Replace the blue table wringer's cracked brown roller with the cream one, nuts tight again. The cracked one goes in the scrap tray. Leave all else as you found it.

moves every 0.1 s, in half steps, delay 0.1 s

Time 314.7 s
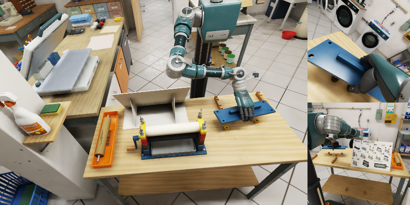C544 R610674395508600499519498402083t516501625i521603625m503595626r487598622l472601604e520615430

R464402465500504502500t500549492i499471504m501488499
R464404466
R464404466500504500500t500548493i499472504r501492501e471442496
R463406467500504502500e471442498
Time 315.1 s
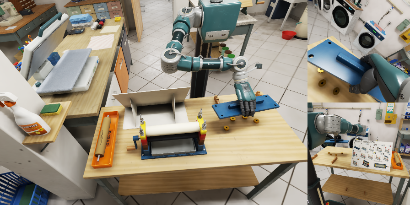C544 R603658389507600499517498402084t515501624i521603625m504595626r487598622l472601604e513604428

R458410466498504502500e470448502
R454418467e469452506
R447428470500504500500
R441434469500504500500
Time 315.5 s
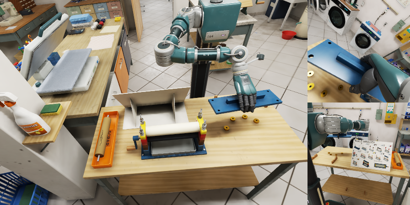C544 R593639381506600499515498401084t515501624i521603625m504595626r488598622l472601604e507594429

R433446471500504502500
R429454472498504502500
R423466473
R417472474498504500500e448484535
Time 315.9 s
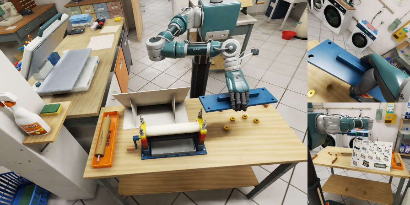C544 R579629375506600499512498401084t515501624i521603625m504595626r488598622l472601604e498588433

R409482476500504500500e447488540
R403488477500504502500e449492541
R399494478500504502500e452498543
R399494476498504502500e454500544
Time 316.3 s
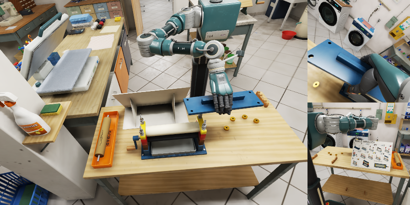C544 R560627369505600499510498401084t515501624i521603625m504595626r488598622l472601604e488586441

R399494476498504500500e458498543
R399496478500504500500
R399496478500504502500
R401494477498504502500
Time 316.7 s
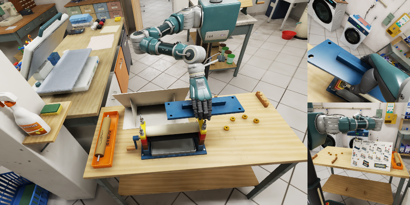C544 R539626364505600498507498400084t515501624i521603625m504595626r488598622l472601604e479586449

R401494477498504502500
R401496477498504500500
R406500479500504500500
R419508482500504502500e491502514
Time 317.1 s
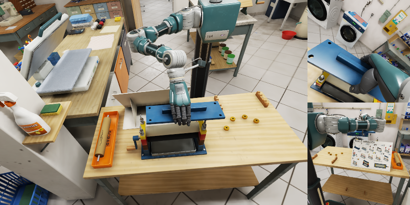C544 R521626360504600498505498400084t515501624i521603625m504595626r488598622l472601604e474586456

R449518488e495500507
R479526496
R498518502
hold
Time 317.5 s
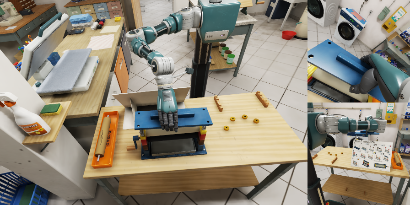C544 R508631357504600498503498400084t515501624i521603625m504595626r488598622l472601604e472587458

hold
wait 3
R505496503
Ri500473504m501488500
hold
